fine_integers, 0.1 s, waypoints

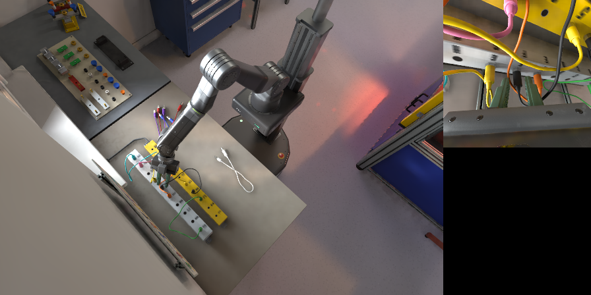R 712 -27 109, 56 32 -77, -49 87 0, 26. Base. Camera 808 355 1302, -31 -25 -92, -71 71 5
71208,-2716,10885,-6224,23800,2302,2621,0,0,0

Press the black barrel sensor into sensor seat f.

68571,-4288,16555,-6361,23766,2256,2621,-2,9,1
